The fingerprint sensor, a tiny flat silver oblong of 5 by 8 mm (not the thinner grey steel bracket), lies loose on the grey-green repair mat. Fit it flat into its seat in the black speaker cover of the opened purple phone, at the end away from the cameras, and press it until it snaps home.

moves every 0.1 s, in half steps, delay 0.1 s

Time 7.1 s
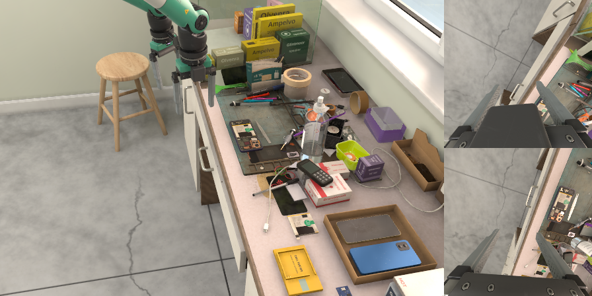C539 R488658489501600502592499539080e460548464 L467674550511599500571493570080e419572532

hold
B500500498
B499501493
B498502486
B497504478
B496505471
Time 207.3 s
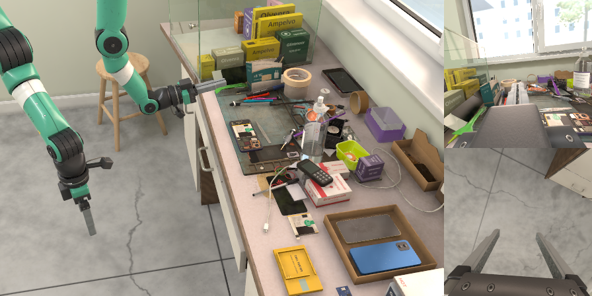C539 R420714438502600499548498412080e388609467 L510677552595487529529500404003e430630528

R502564499e498562501 L500562500e503560500
R502560499e502556499 L500558500e497558500
R502562499e500560500 L500560500e500558500
R502562499e500560500 L500560500e500558500
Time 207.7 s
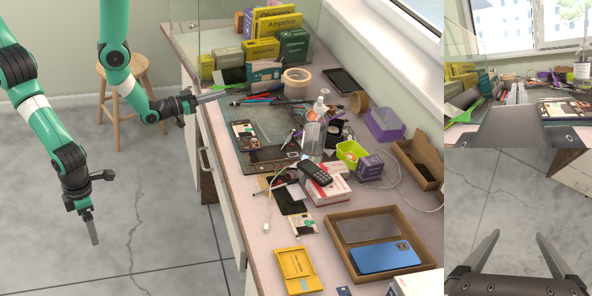C539 R420724438502600499548498412080e388619467 L510687552595487529529500404003e430640528

R500560500e502558499 L500560500e497558500
R500558500e503554498 L500558500e496558498
R502554499e513540487 L500552500e489556496
R502546499e524518476 L500544500e481550495
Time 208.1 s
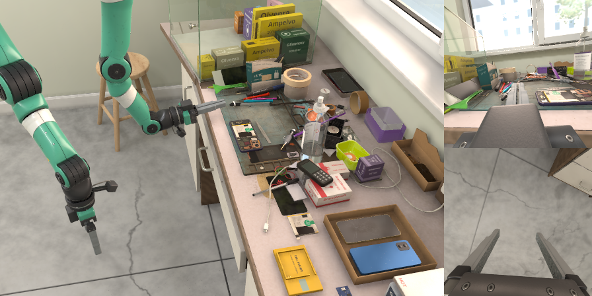C539 R420734438502600499548499412080e389628466 L510696552595487529529500404003e429650528

R502532499e522508480 L500532500e485538497
hold
R500506500
R498502501
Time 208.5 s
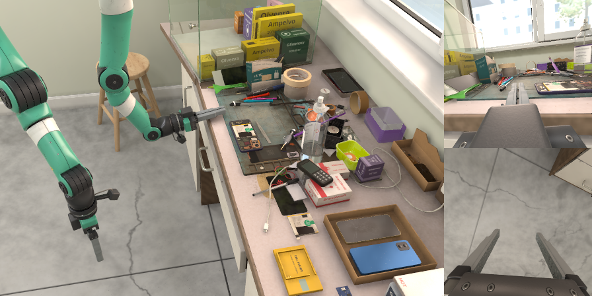C539 R420739437502600499548499412080e392629463 L510701552595487529529500404003e427655527

hold
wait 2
R500506500e498508501 L500506500e500506500
R500514500e498514501 L500514500e500512500
R500518500e500518500 L500516500e500516500
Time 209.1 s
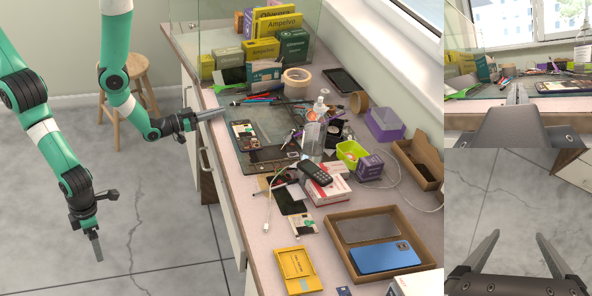C539 R420740437502600500548499412080e392630463 L510702552595487529529500404003e427656527

L500512500
hold
hold
hold
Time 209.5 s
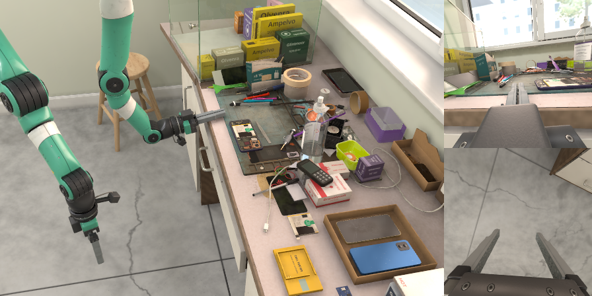C539 R420741437502600500548499412080e392632463 L510704552595487529529500404003e427657527

hold
R500502500 L500502500
hold
hold
hold
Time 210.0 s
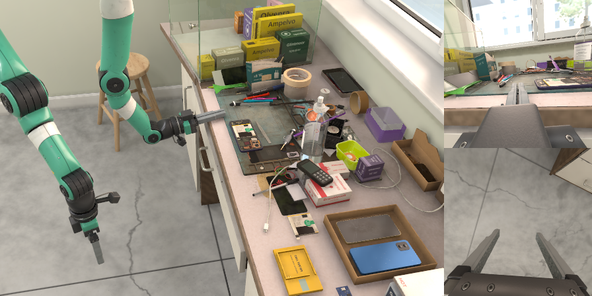C539 R420742437502600500548499412080e391633464 L510704552595487529529500404003e427657528

hold
L500500500500500500509
hold
hold
hold
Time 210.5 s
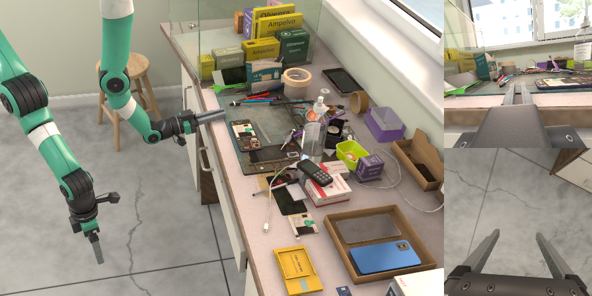C539 R420742437502600500548499412080e391633464 L510704552595487529529500404012e427657528

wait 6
R500498500 L500498500
R500490500e505484496 L500492500e497492500
R500480500e505474496 L500480500e499480498
R500466500e502464499 L500466500e500466500
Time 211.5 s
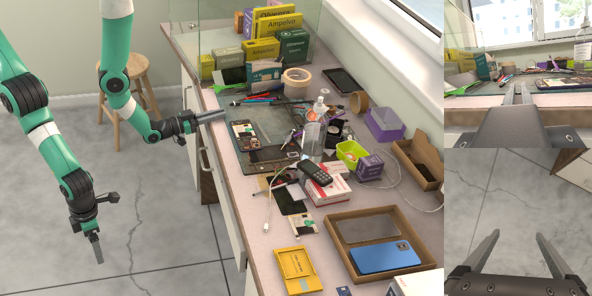C539 R420741437502600500548499412080e392631463 L510703552595487529529500404012e427656527

R500452500e505448496 L500452500e496454498
R498440501e506440495 L500440500e489446496
R500432500e506434495 L500434500e486440496
R498434501e503438498 L500434500e489438496
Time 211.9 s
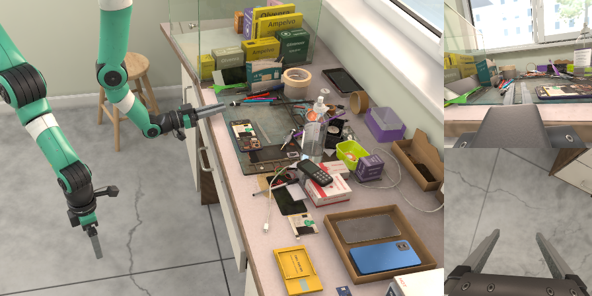C539 R420733437502600500548499412080e392621463 L510695552595487529529500404012e426648527

R498434501e502438499 L500436500e492438499
R498438501e500442500 L500440500e497440500
R498438501e500442500 L500442500e500442500
R498436501e500440500 L500440500e497440500
